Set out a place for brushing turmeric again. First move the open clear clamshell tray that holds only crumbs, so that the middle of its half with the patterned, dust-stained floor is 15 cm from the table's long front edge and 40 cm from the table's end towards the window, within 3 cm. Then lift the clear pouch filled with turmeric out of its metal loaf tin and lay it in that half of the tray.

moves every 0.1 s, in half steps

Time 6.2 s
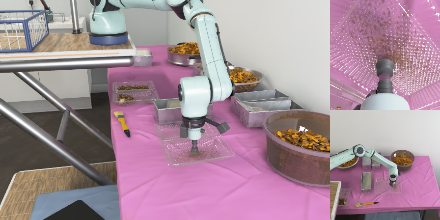C524 R525619445506600501468503405000e518514519

R496490500
R490480497500502500500
R481466490500506502500
R468458480500508504500
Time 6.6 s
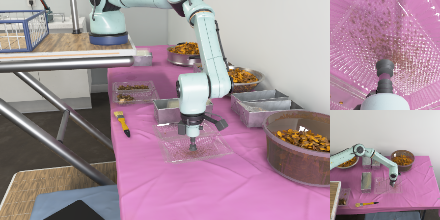C524 R523615444505600501466503406000e518511518

R449468472499510506500
R433484465499510506500
R436500463500508504500
R447512468500506502500
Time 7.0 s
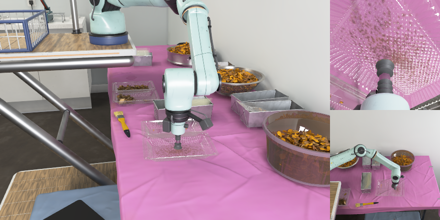C524 R511611436501600500459501409000e513510513

R464514480
R481512492
R492506497
hold
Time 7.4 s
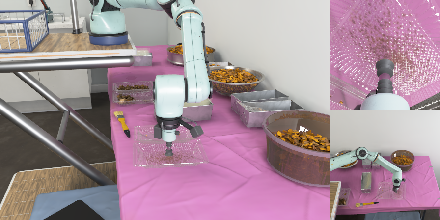C524 R506614433501600500458501409000e510513510

hold
R498498502
hold
R500504502
R500512500
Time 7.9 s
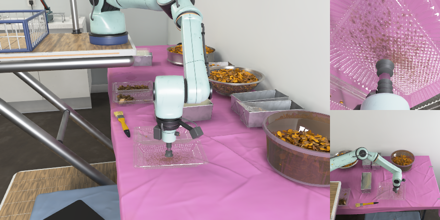C524 R506615433501600500458501409000e510513510

R500518500
R500522502
R498518502
R498512500500500500530
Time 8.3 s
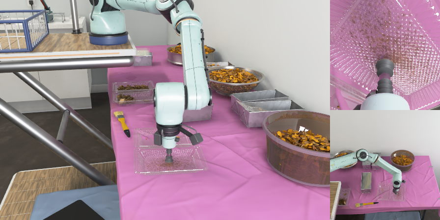C524 R506620433501600500458501409000e510517509

hold
R500502502
hold
hold
hold
